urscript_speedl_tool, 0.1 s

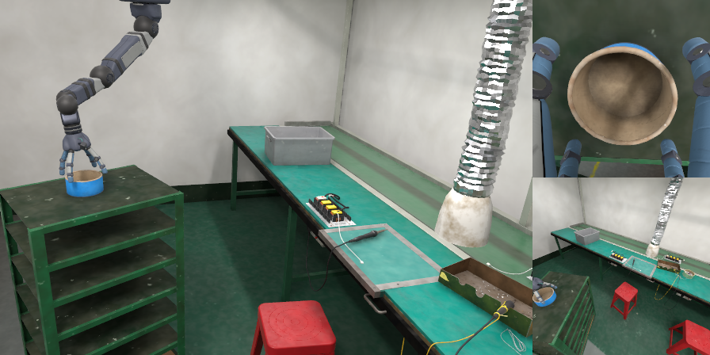R -661 578 1536, 13 99 0, -98 13 12, 150, tips 0 -86 147, 86 0 147, 0 85 147, -86 0 147. Base. Camera 849, 2 34 94, 100 -6 0

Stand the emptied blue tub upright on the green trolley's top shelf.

speedl(in_tool([0.025, 0.006, -0.097, 0.04, 0.13, -0.66]), a=5)
rq_move(0)
set_thumb([0.000, 0.000, 0.000])
set_index([0.000, 0.000, 0.000])
set_middle([0.000, 0.000, 0.000])
set_ring([0.000, 0.000, 0.000])
set_base([0.000, 0.000, 0.00])
